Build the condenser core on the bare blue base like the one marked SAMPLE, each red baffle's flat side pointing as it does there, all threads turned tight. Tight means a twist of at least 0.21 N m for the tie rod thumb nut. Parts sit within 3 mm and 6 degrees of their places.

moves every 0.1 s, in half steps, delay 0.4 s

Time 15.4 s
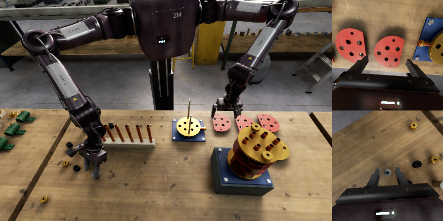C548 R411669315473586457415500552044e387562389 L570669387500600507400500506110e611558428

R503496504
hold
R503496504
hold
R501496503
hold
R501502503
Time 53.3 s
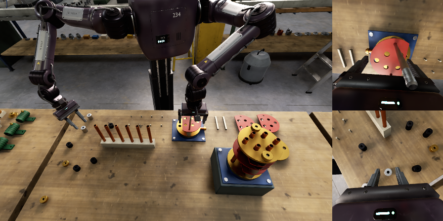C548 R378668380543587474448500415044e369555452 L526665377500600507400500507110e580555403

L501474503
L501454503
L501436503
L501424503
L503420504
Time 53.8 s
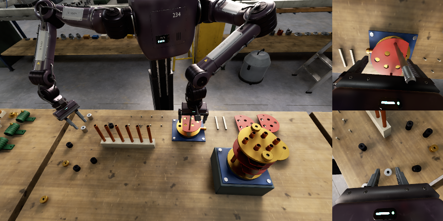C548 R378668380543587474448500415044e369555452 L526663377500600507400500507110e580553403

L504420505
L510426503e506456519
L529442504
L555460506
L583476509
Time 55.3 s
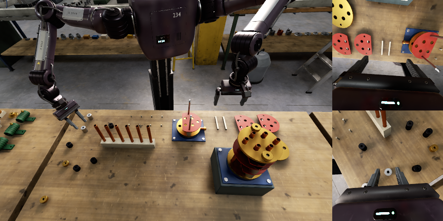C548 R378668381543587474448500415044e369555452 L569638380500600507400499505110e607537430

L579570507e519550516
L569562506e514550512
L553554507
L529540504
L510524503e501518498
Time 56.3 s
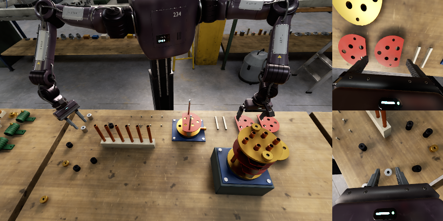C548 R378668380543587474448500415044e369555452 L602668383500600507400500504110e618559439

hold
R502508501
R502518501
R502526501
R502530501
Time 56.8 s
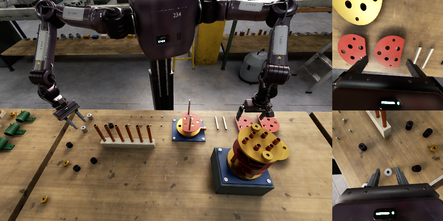C548 R378668381543587474448500415044e369555452 L602669383500600507400500504110e618561439

R504530502
R501526503499500502500
R501520503
R501516503
R501510503
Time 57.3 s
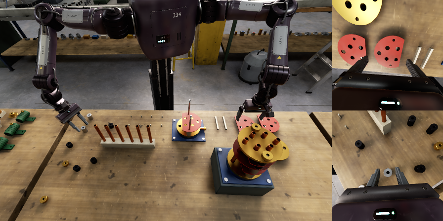C548 R378675380543586474448500415044e368557449 L602669383500600507400500504110e618561439

hold
hold
R501498503500500500460
R501498503500500500460
R501498503500500500460
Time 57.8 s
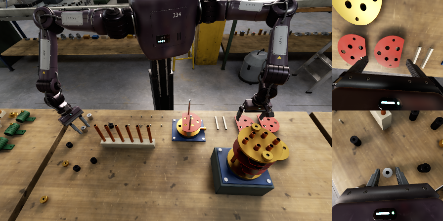C548 R378680380542587474448500415044e368559445 L602669383500600507400500504110e618561439

hold
R502498501500500500465
hold
hold
R501498503
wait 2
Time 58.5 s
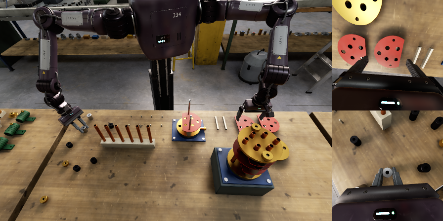C548 R378680380543587474448500415024e368559445 L602669383500600507400500504110e618561439

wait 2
R501486503
R504474502
R518460500
R534452500500496500500
R563454497500492500500
R587462493500490500500
R602466490500490500500e501500507
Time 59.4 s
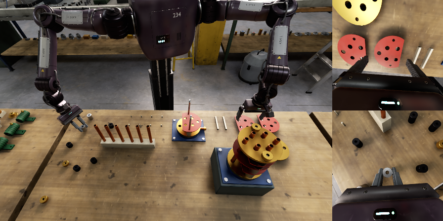C548 R379676380542587474448500415024e368558447 L602669383500600507400500504110e618561439

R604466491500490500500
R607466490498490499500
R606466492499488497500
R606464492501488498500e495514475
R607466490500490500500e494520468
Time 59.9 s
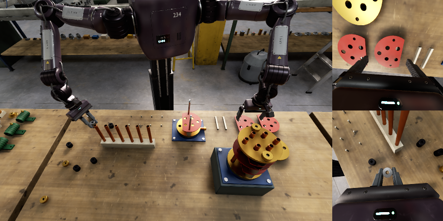C548 R400665378544587478455500411024e369554451 L602669383500600507400500504110e618561439

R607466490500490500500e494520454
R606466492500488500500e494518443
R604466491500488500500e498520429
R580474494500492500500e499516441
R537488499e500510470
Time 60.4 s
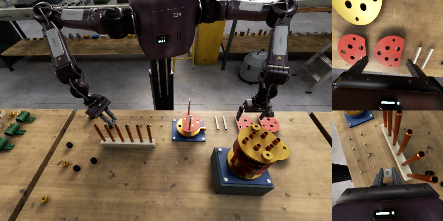C548 R429656375546587482464500407016e368556447 L602669383500600507400500504110e618561439

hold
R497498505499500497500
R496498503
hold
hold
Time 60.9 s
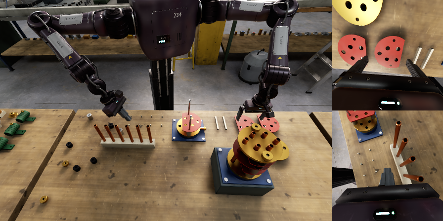C548 R449650373547587485471500404000e368561433 L602669383500600507400500504110e618561439

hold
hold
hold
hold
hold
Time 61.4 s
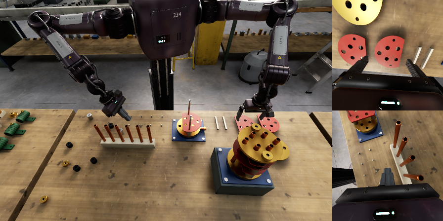C548 R448650373548586485471500404000e368561434 L602669383500600507400500504110e618561439

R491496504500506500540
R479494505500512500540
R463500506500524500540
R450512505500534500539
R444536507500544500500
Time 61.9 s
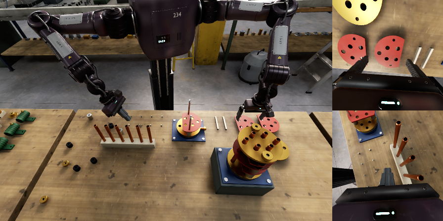C548 R448650373548586485470500405000e368561434 L602669383500600507400500504110e618561439

R448560505500548500500e501496519
R458568503500542500500e499504497
R470562502500532500500e498512486
R485542503499518502500e499510481
R495522502
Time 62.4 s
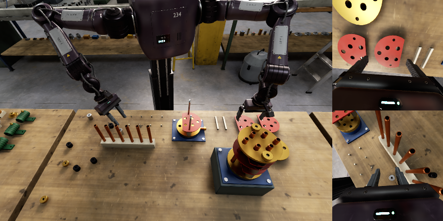C548 R436655374541587471443500418043e368557445 L602669383500600507400500504110e618561439

R500510504500500500500
R501506503
hold
hold
hold
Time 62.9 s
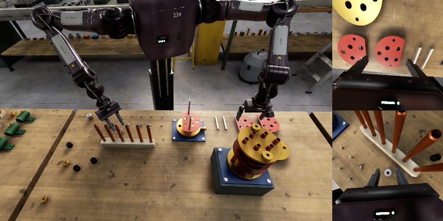C548 R431668374534587464428500431043e368559443 L602669383500600507400500504110e618561439

R501506503
R500516504
R501526503
R499532502
R499530502
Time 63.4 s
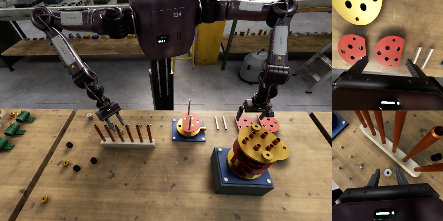C548 R431669374535587464428500431043e368559442 L602669383500600507400500504110e618561439

R500526504e503504463
R500522504e503500463
R501516503
R502508501
hold
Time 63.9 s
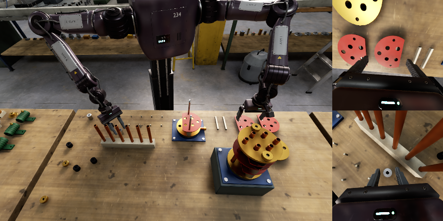C548 R431676374535587464428500431043e368561435 L602669383500600507400500504110e618561439

hold
R499498502499500502460
R499498502499500502460
R501498503498500499460
hold
R499498502500500500469
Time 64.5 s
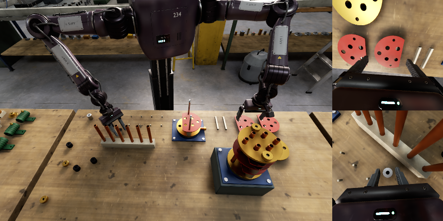C548 R431680374535587464428500431043e368561430 L602669383500600507400500504110e618561439

hold
hold
R501500503
hold
hold
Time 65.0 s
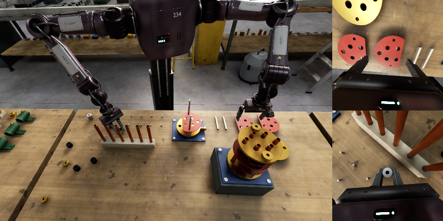C548 R431679374534587464428500431025e368561430 L602669383500600507400500504110e618561439

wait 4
R499500502
hold
hold
R499490502
R501476503
R515458501500496500500
R533446497500492500500
R561444496500486500500
R587448493500480500500
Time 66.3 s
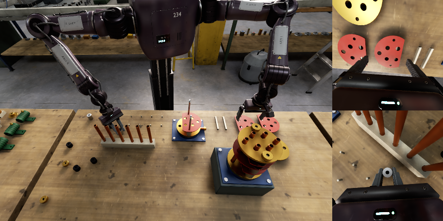C548 R430679374534587464428500431025e368561430 L602669383500600507400500504110e618561439

R599452491500476500500
R599452491500476500500
R599450491500476500500
R600450494501476498500
R599450493500476500500
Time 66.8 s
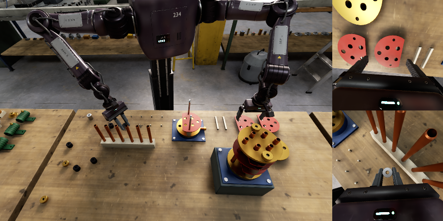C548 R443666373538587467435500424025e368560432 L602669383500600507400500504110e618561439

R599450493500474500500
R601450492498474499500e559508395
R601450492498476499500
R599450493500476500500
R598450494501476498500
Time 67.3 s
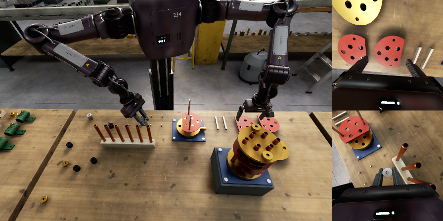C548 R471653370544587477455500411025e373566410 L602669383500600507400500504110e618561439

R599450493501476498500
R596450493500476500500
R589454494500478500500e584478442
R575462494498482499500e571478458
R554478496498486499500
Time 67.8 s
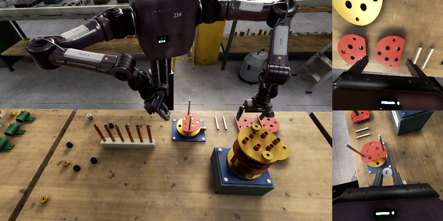C548 R498639367549586488477500403025e391567384 L602669383500600507400500504110e618561439

R534494500499490497500
R513504500
R500508500
R496506503500500500500
R496504503
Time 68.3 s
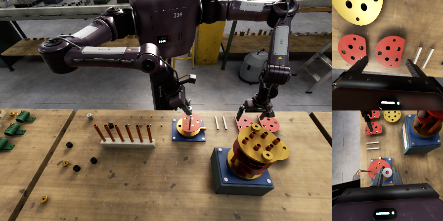C548 R521629365550587498496500400025e412562371 L603669383500600507400500504110e619561439

hold
hold
hold
hold
hold
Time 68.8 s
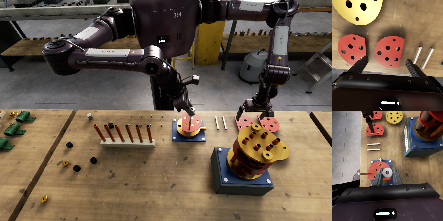C548 R523631365551586499498500400025e414563370 L602669383500600507400500504110e619561439

hold
R495498502
hold
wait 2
R499504502
R499508502
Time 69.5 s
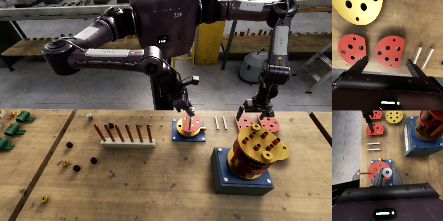C548 R522631365550586499498500400025e413563370 L603669383500600507400500504110e619561439

R499512502
R499512502499500502500
R499510502
R497508501500500500500
hold
hold
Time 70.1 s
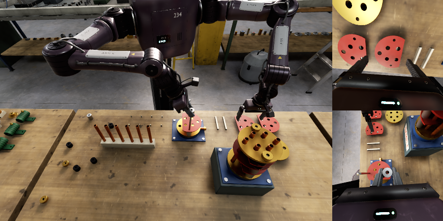C548 R523633365550586499498500400025e414564370 L603669383500600507400500504110e619561439

hold
R499510502
R499524502
R498544504
R496560503
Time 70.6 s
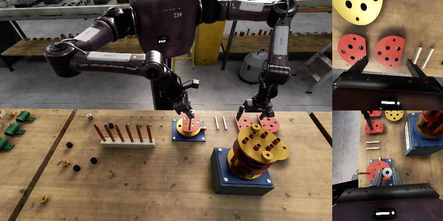C548 R523635365550587499498500400025e414565370 L603669383500600507400500504110e619561439

R496568503
R497566501
R499554502
R499542502
R496528503
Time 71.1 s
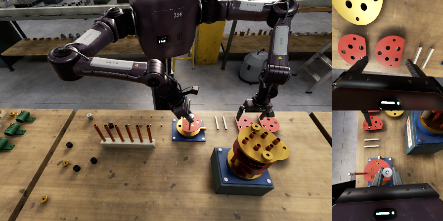C548 R523644365550587499498500400025e415569370 L603669383500600507400500504110e619561439

R496518503500500500513
R497508501
hold
hold
hold
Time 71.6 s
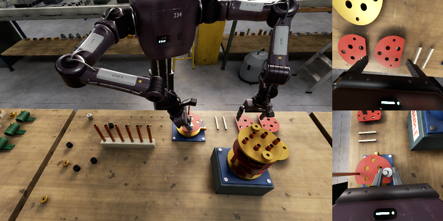C548 R523658365550587499498500400025e416576370 L603669383500600507400500504110e619561439

hold
hold
hold
R490492502
R478482502
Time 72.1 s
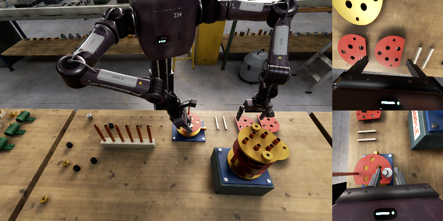C548 R523659365550587499498500400038e416577370 L603669383500600507400500504110e619561439

R459470506e465476511
R438466511500502500506
R416474519500504500500
R400486527500504500500
R394494531500506500500
R393496532500506500500
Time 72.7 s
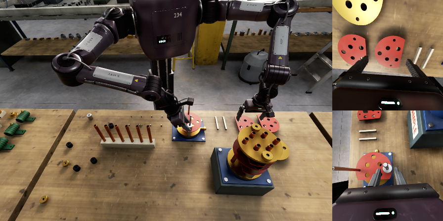C548 R518656365550587499498500400038e412574372 L603669383500600507400500504110e619561439

R393498532500504500500
R393498532500504500500
R394498531502506501500
R394498531502506501500
R394500531500506500500
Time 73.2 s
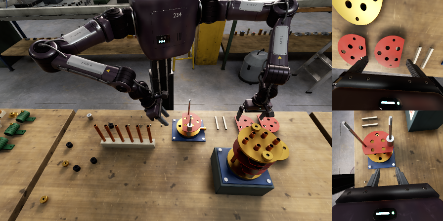C548 R492652371550587496493499400044e387570389 L602669383500600507400500504110e619561439

R394502531500506500500e469480626
R392506530500506500500
R394508531500506500500
R393510532502506501500
R394512531502506501500e510474580
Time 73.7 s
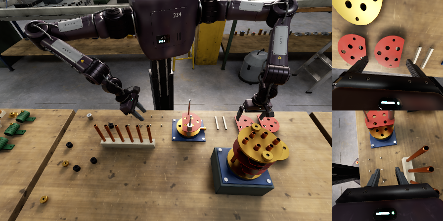C548 R463651380550587494488500401044e369564422 L602669383500600507400500504110e618561439

R397516530500506500500e514480568
R397520530500506500500e513480552
R396520531500506500500e513480540
R396520531499506502500e512482524
R396522531501506503500e507484513
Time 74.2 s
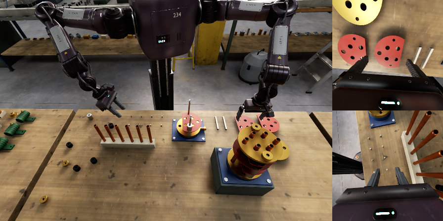C548 R433654388549586491482500402044e369556453 L602669383500600507400500504110e618561439

R397522530502506501500
R399520529500506500500e500474482
R404520529500506500500e497464462
R419522526e494470454
R439522518499502502500e494482456
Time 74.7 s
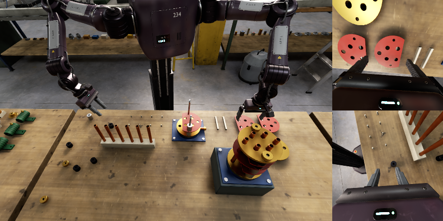C548 R404659396549587488476500403044e372551463 L602669383500600507400500504110e618561439

R468520510e495492470
R490516506500502500500e496500478
R501510503e497500480
R504504502e498498490
R501502503e499500493
